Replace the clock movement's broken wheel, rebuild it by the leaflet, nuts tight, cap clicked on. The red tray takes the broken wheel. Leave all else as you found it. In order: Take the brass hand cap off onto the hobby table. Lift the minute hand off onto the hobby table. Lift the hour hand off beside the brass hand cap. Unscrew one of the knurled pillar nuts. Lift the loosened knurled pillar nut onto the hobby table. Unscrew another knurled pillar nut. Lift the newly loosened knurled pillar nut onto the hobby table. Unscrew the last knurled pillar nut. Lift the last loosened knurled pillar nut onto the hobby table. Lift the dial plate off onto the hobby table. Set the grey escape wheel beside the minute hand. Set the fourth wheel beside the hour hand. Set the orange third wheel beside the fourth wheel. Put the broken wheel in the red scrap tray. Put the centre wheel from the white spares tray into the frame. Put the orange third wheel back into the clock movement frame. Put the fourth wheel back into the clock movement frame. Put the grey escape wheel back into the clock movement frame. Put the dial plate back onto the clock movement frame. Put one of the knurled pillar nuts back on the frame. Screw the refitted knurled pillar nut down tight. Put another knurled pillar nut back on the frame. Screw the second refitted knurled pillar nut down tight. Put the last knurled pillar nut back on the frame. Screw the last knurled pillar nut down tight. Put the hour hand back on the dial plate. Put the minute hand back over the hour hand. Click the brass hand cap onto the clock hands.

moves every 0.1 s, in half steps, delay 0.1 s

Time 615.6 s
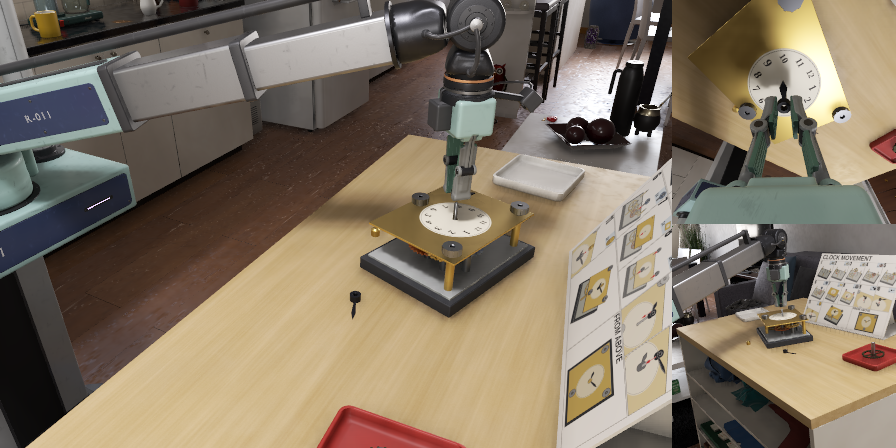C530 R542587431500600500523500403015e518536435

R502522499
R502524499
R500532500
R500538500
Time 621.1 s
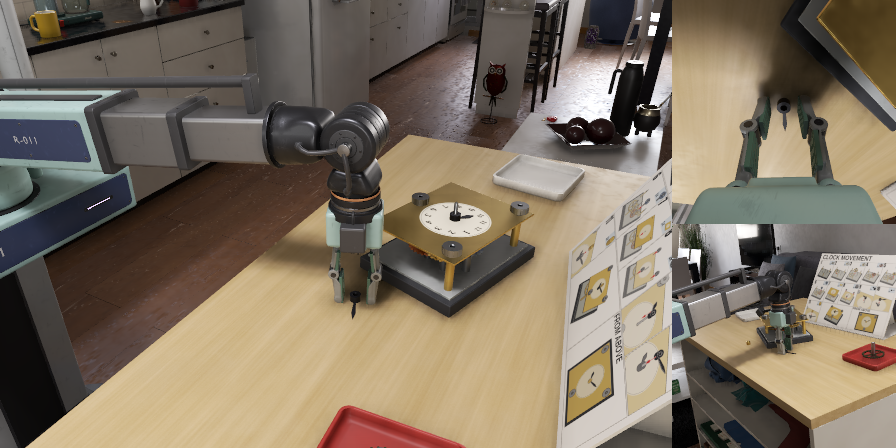C530 R505617409500600500599500488032e481562418

hold
hold
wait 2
R500486500
R500468500
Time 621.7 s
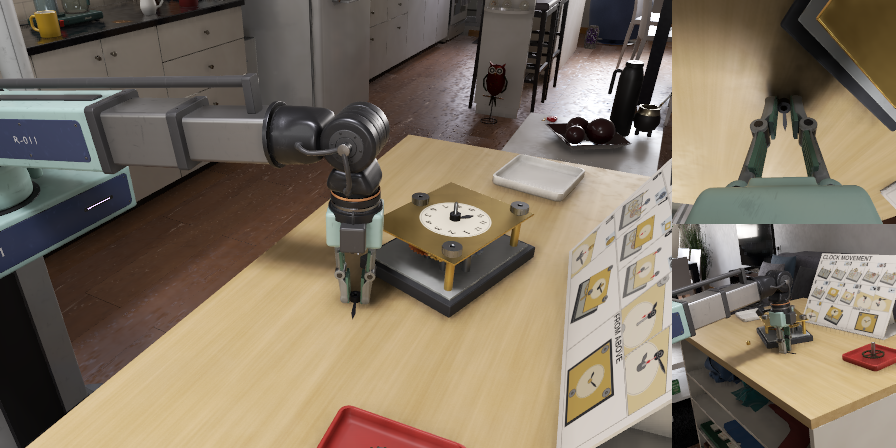C530 R505617409500600500599500488015e481562418

R500434500
R500408500
R504394503
R509398504
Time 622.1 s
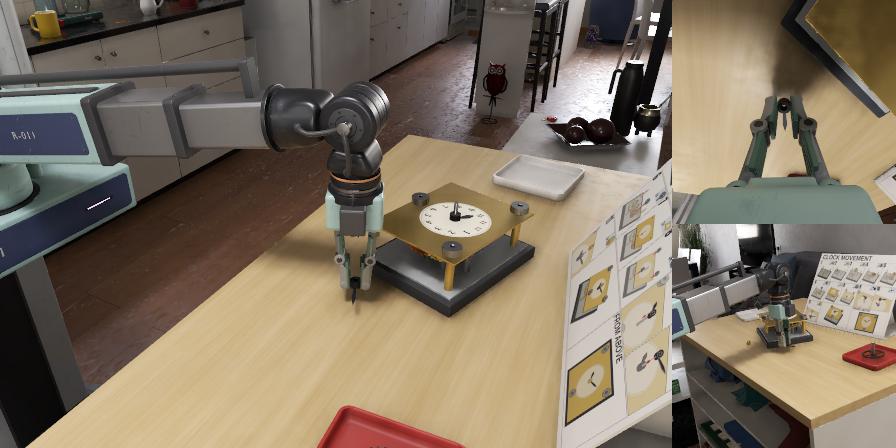C530 R505609409500600500599500488015e481555418

R526416515500502500500
R546434527501506502500
R574450544500512500500
R595460553500516500500
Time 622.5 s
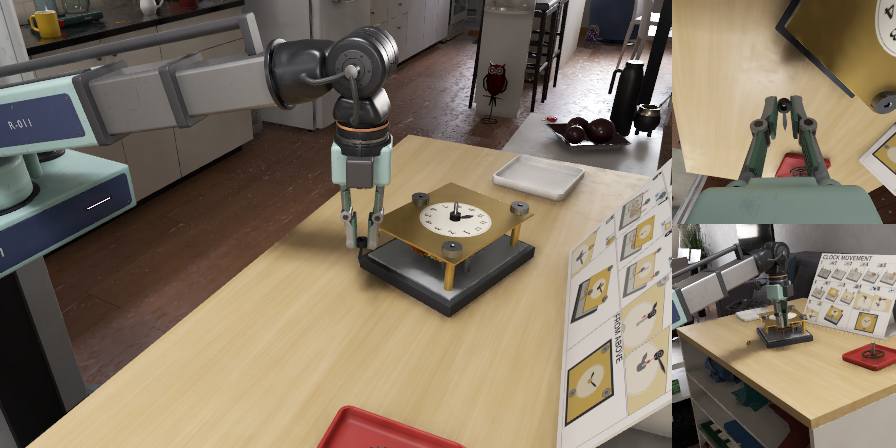C530 R508594411500600500599500487015e485543419

R608468562500516500500
R615474565500516500500
R616482567500516500500
R609490564500516500500
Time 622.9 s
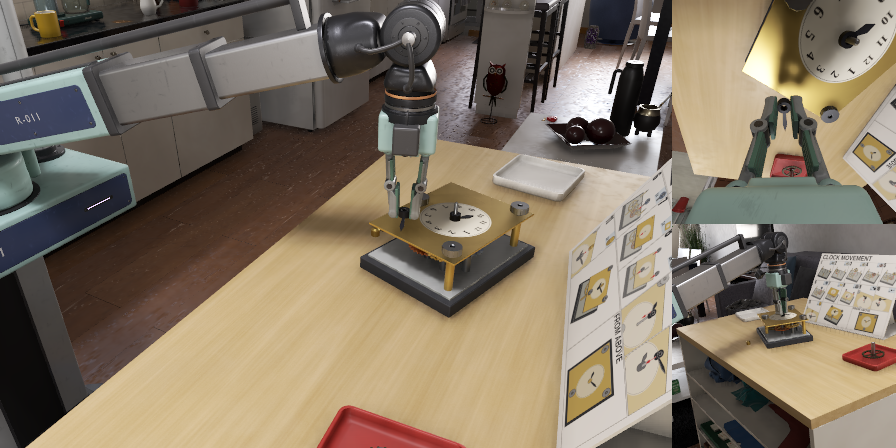C530 R524588420500600500598500479015e501537426

R589496552502514499500
R565500540502510499500
R537502523
hold
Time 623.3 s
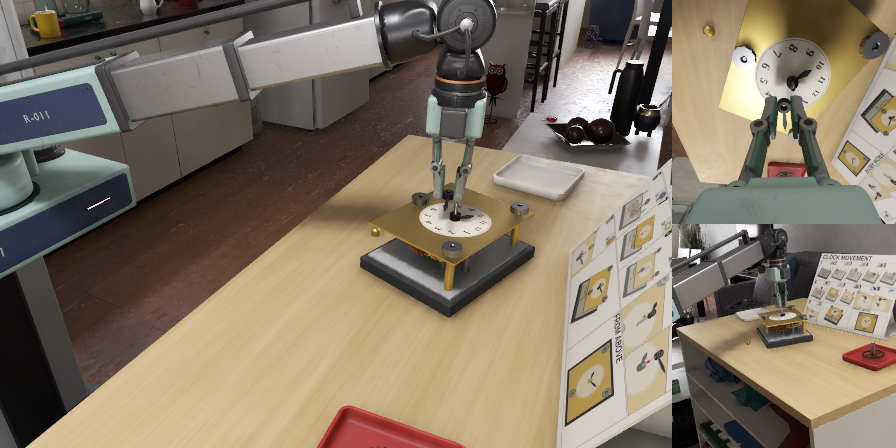C530 R540587429500600500596500471015e516536434

hold
hold
hold
R502510499
R504518498
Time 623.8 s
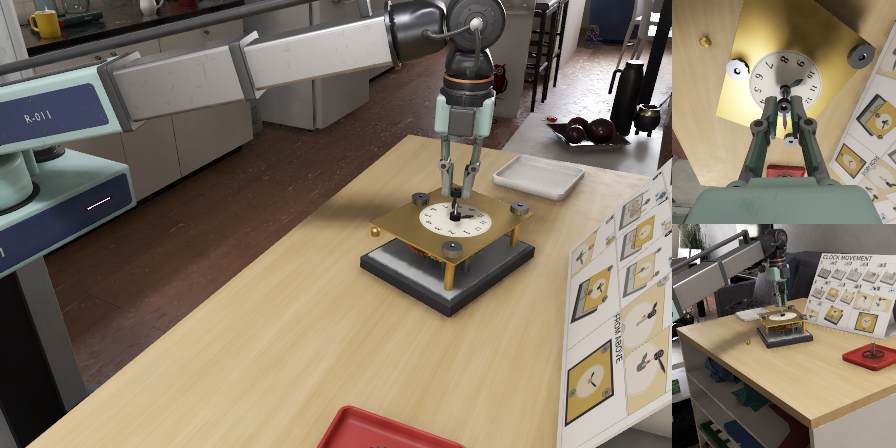C530 R542587431500600500595500470015e518536435

R504528498
R502532499
R500530500
R500528500
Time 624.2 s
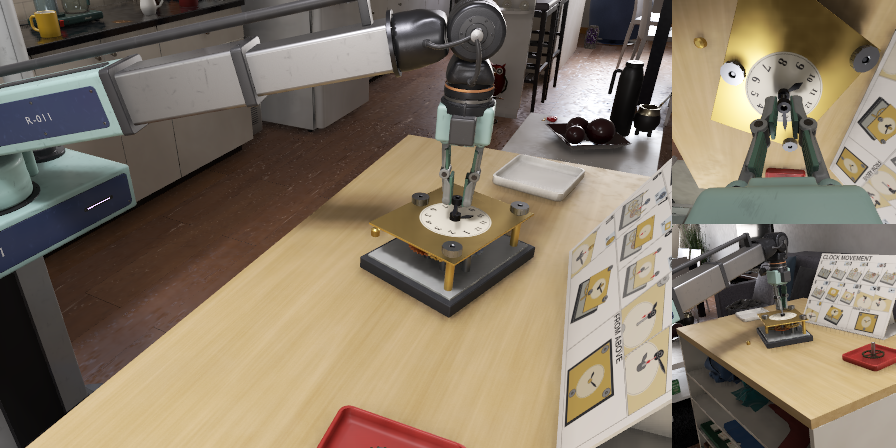C530 R542591430500600500595500470015e518539434

R500518500
hold
hold
hold
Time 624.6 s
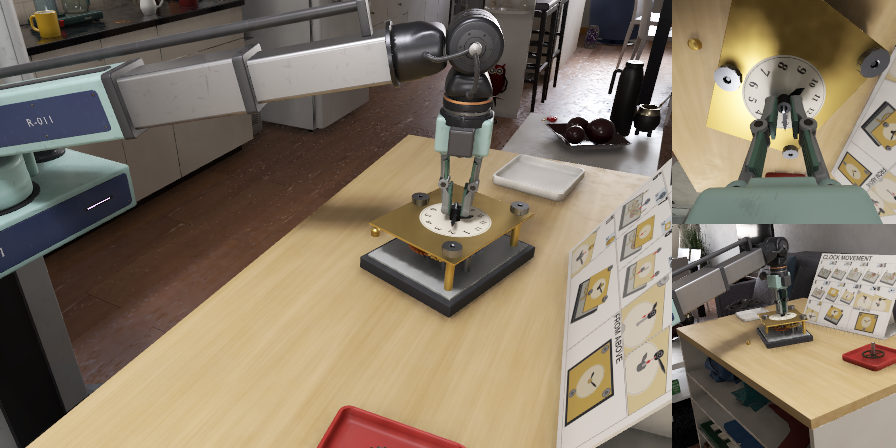C530 R542594430500600500595500470015e518542434

R500502500500500500517
hold
R500500500
hold
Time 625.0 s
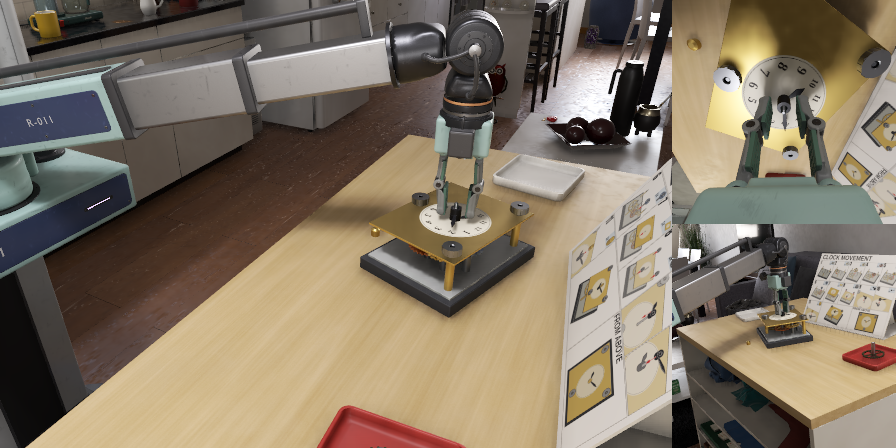C530 R542595430500600500595500470032e518542434

hold
hold
R500486500
R498470501
R494454506
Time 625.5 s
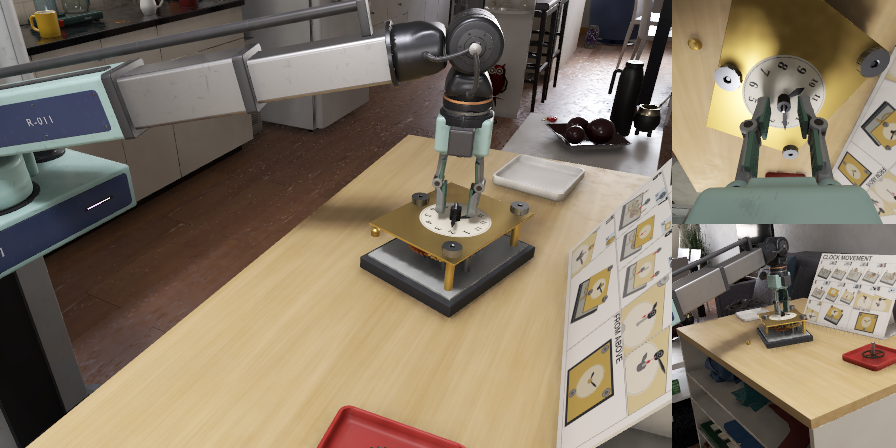C530 R542593430500600500595500470032e518542435

R484448513500502500500
R467462527
R447484545500504500500
R425504563500506500500
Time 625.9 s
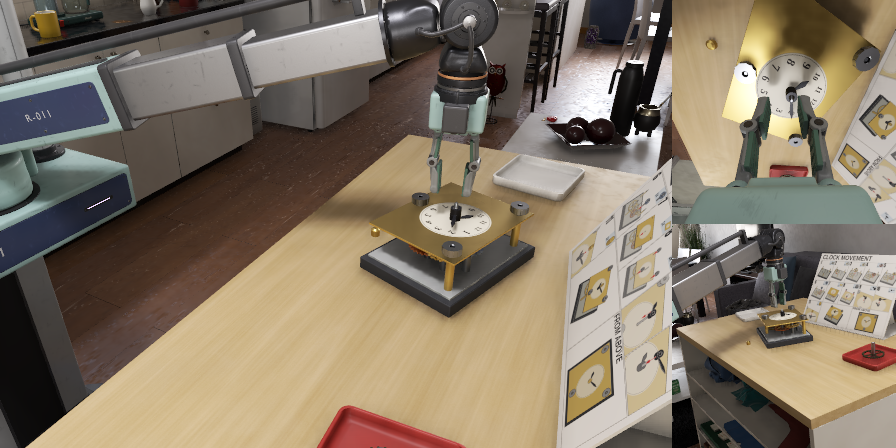C530 R539586433500600500595500469032e516536436

R409516576500506500500
R401520583500506500500
R404526579500506500500
R419534569500506500500
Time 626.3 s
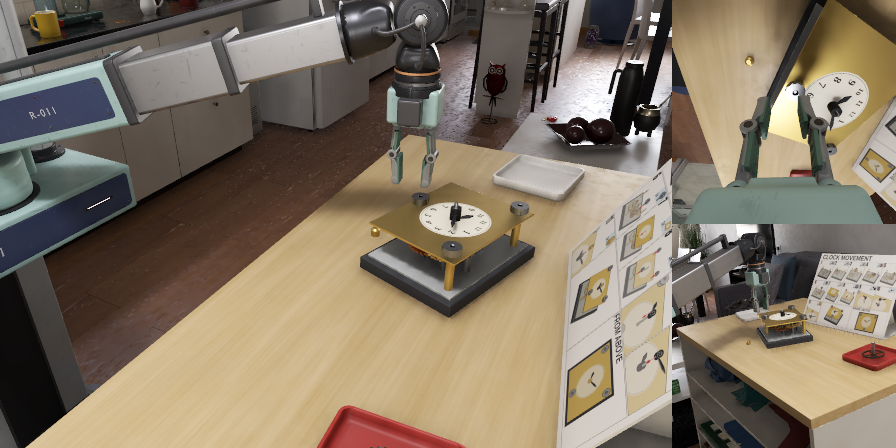C530 R525589445500600500594500466032e503537446

R436546555500506500500
R460564535
R478576519501504502500
R490574507501504502500
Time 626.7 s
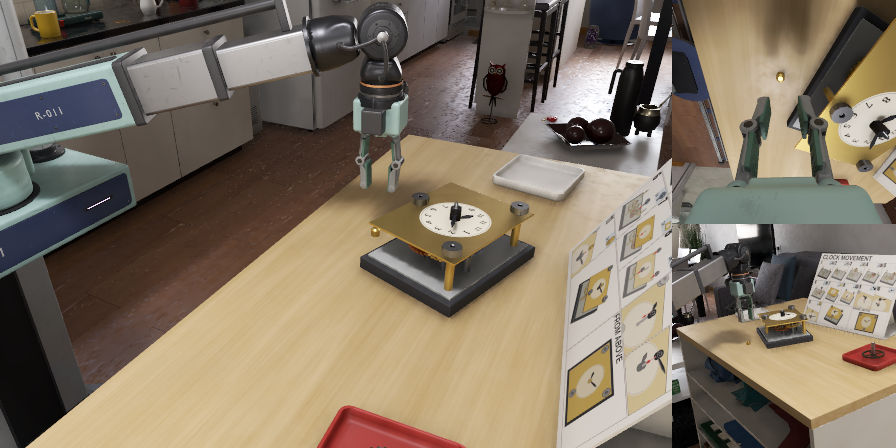C530 R516595453501600500593499464032e491543455

R496562502
R498540501500502500500
hold
hold
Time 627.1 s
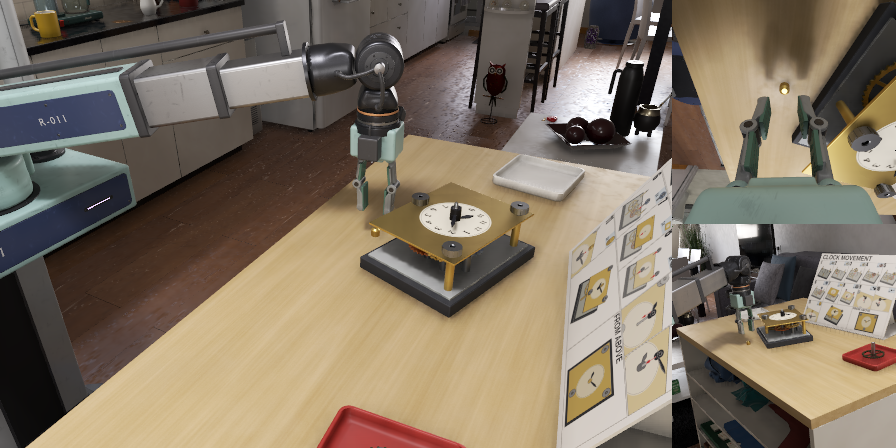C530 R515606454500600500592500462032e490552455

hold
hold
R500514500
R500530500
R500546500
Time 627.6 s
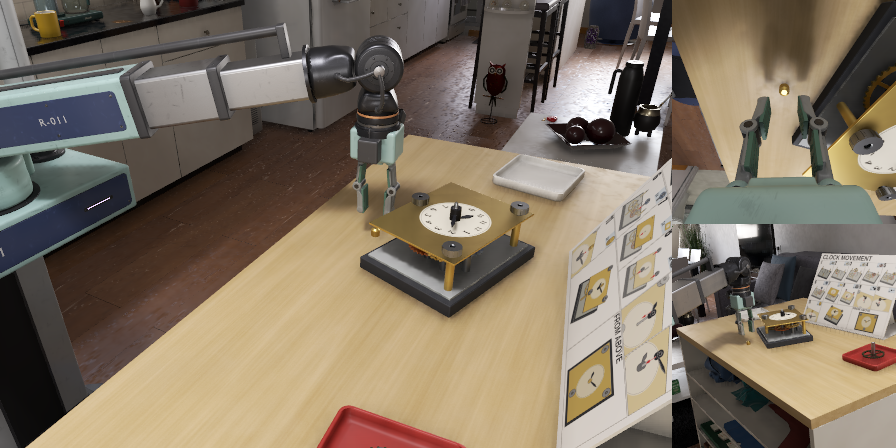C530 R515606454500600500592500462032e490554456

R500554500
R500548500
R500536500
R500520500
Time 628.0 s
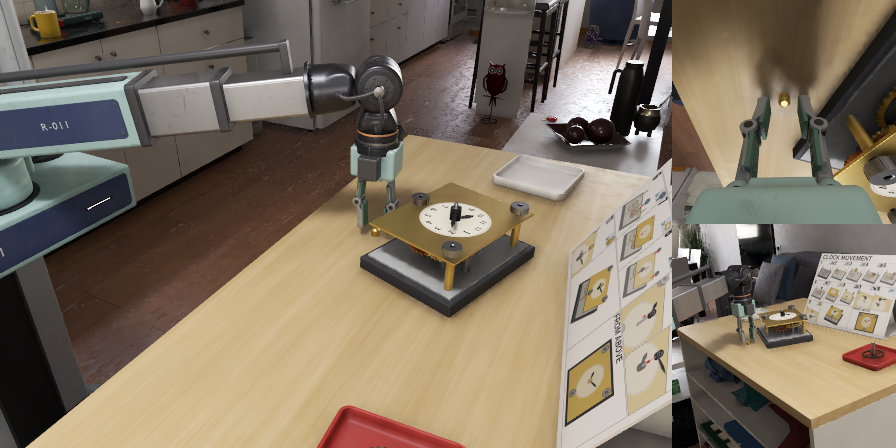C530 R515615454500600500592500462032e490560456

hold
hold
R500502500500500500468
hold
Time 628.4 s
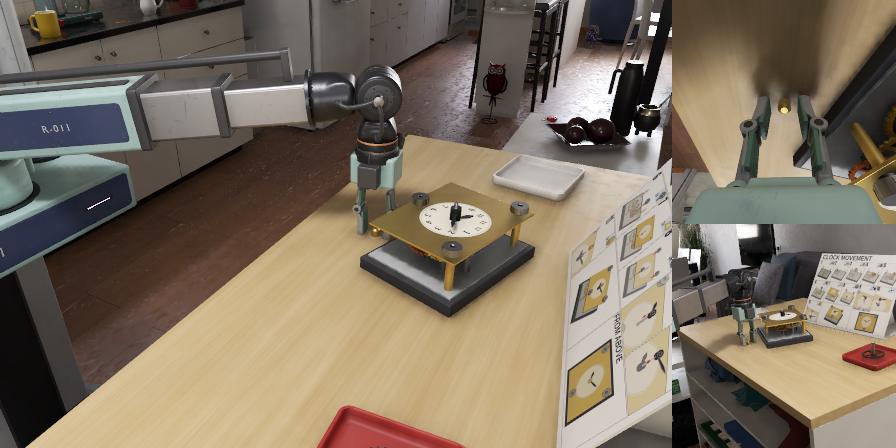C530 R515617454500600500592500462032e490562456

hold
hold
hold
hold
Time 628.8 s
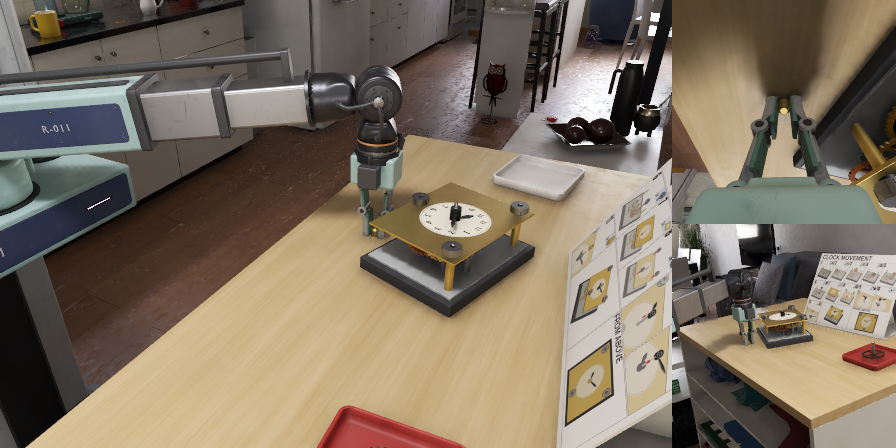C530 R515617454500600500592500462013e490562456

R500482500
R500460500
R500424500
R500396500
R504386498
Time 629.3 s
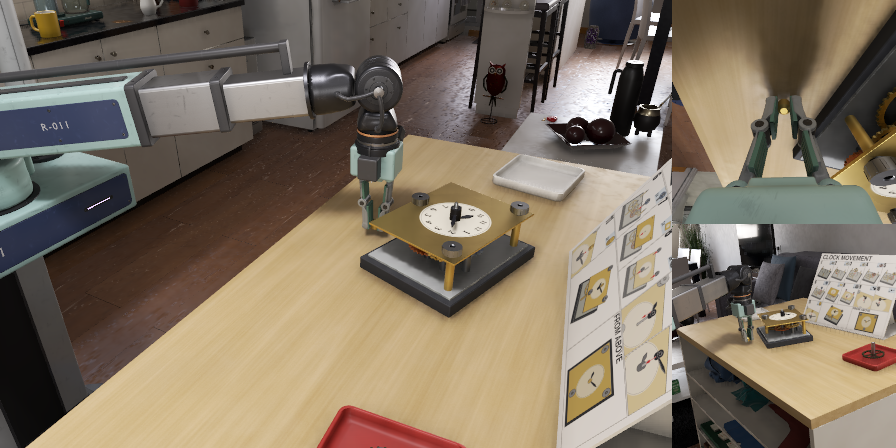C530 R515614454500600500592500462013e490558456

R508396493
R525418480
R547438461
R573452438
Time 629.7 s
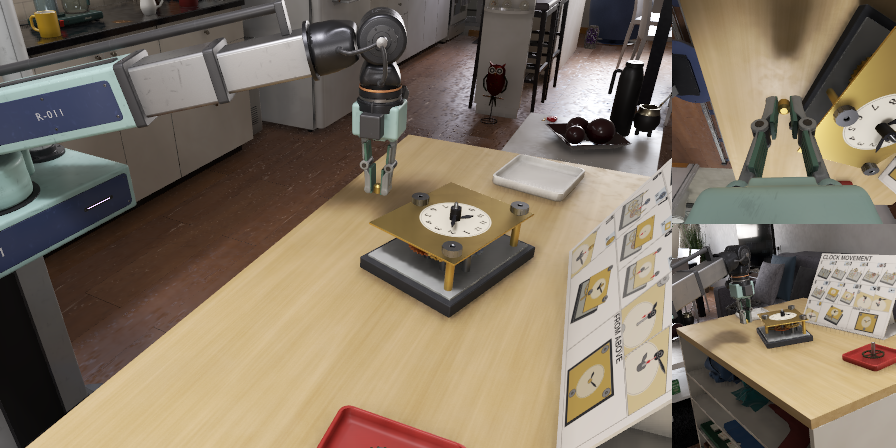C530 R516595453500600500592500462013e492544455

R593464420
R605472412
R605482409
R589492425
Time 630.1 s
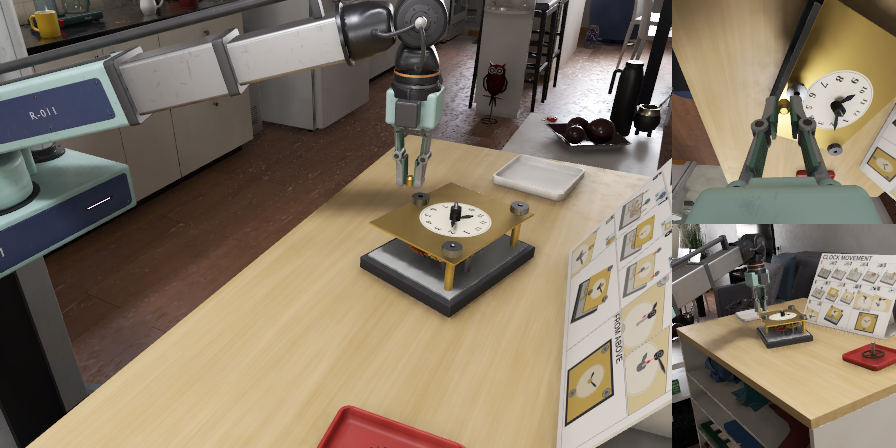C530 R529588442500600500592500462013e505537445

R566498442
R539500467
hold
hold
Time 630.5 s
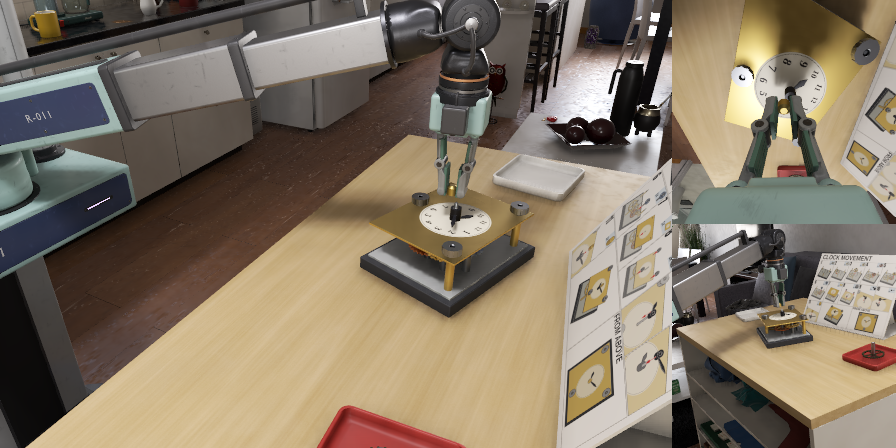C530 R541587431500600500592500462013e517536435

hold
hold
R501508497
R501514497
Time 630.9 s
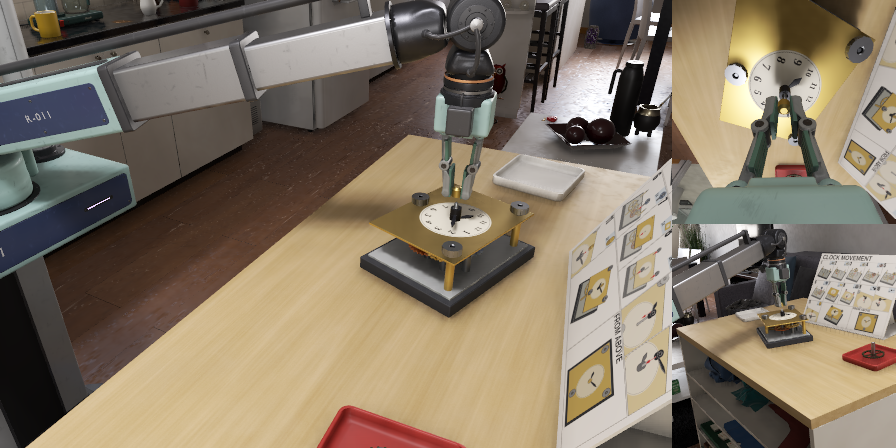C530 R542587431500600500592500462013e518536435

R501520497
R500520500
R500520500
R500518500
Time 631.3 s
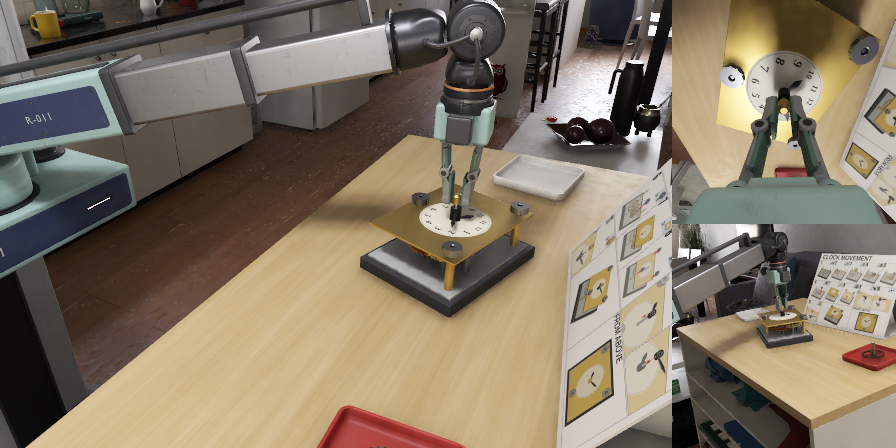C530 R542590430500600500592500462013e518538435

R500518500
R500518500
hold
hold
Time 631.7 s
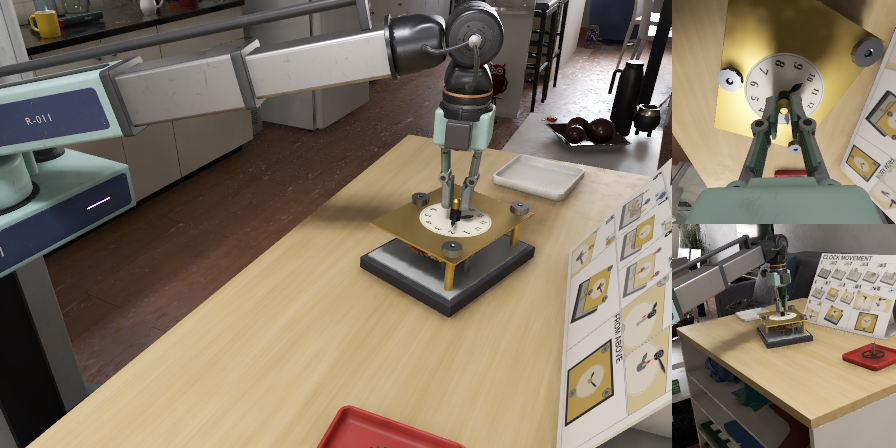C530 R542592430500600500592500462013e518540435

hold
R500506500
R499500498
R499498498
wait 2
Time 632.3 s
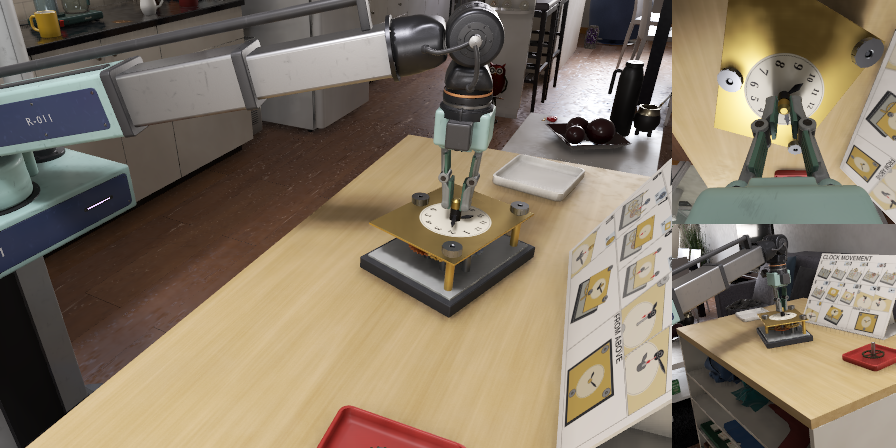C530 R542592430500600500592500462013e518540435

R500498500500500500518
hold
hold
hold
hold
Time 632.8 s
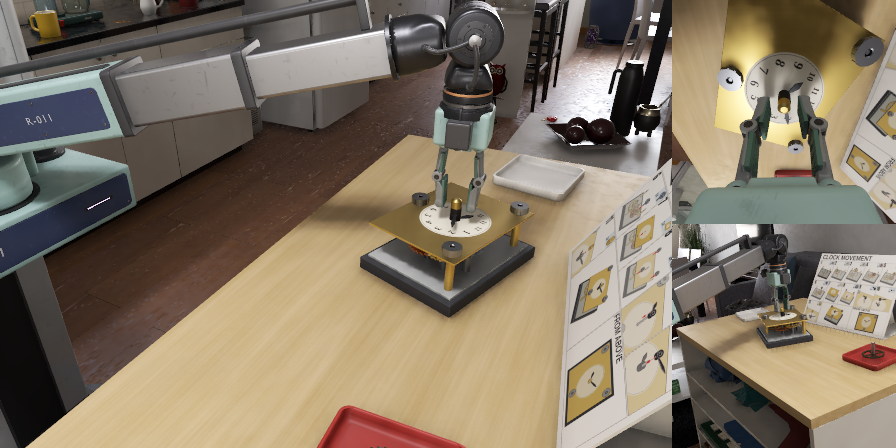C530 R542592430500600500592500462032e518540435

hold
R500482500
R497458499500500500540
R489422501500500500540
R475394504500500500540
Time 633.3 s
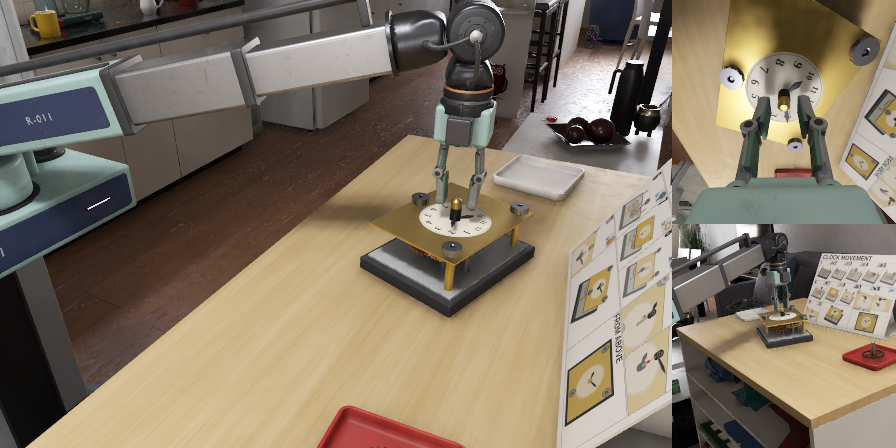C530 R542589430500600500592500462032e518538435

R450384509500500500540
R425388513500500500540
R423412512500500500525
R436438512
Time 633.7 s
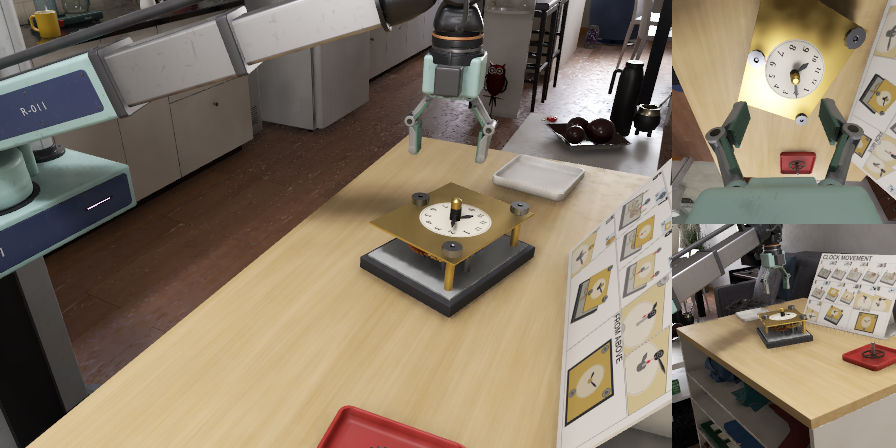C530 R536572432500600500592500462087e512523436

R461466507
hold
hold
hold
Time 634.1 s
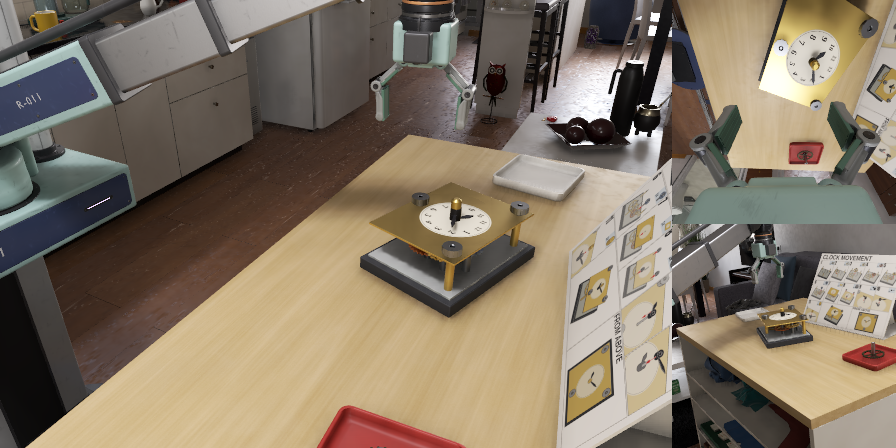C530 R528564433501600500592499462096e504516437

hold
hold
hold
hold
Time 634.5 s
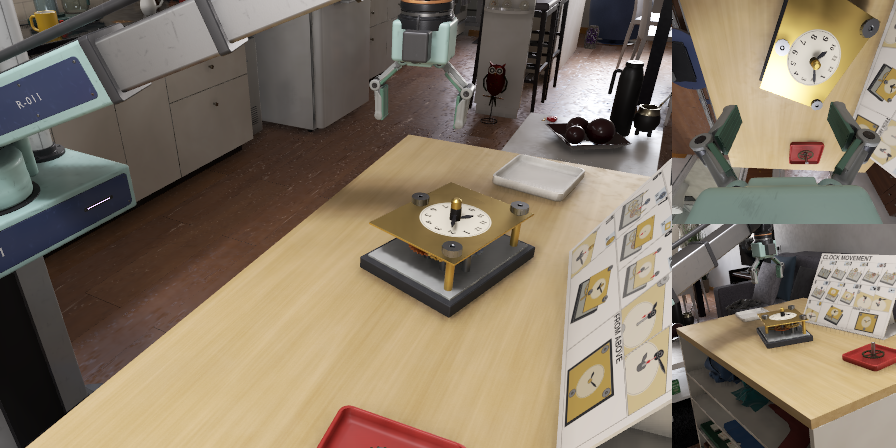C530 R527564433500600500592500462096e504516437

hold
hold
hold
hold
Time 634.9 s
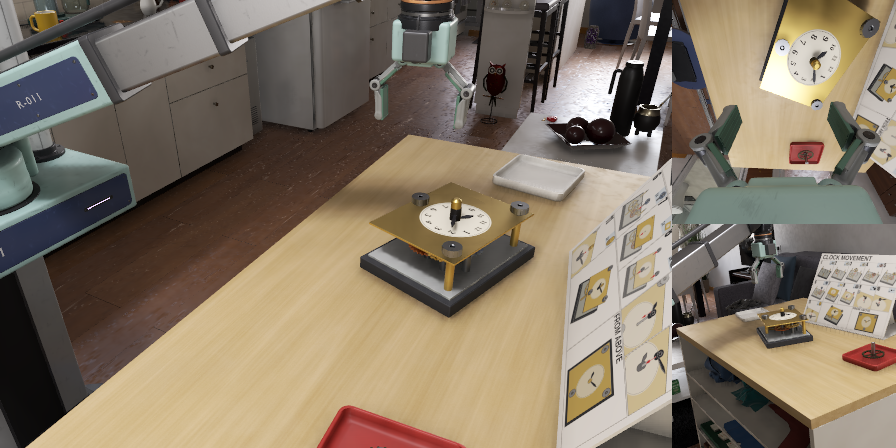C530 R527564433500600500592500462096e504516437

done
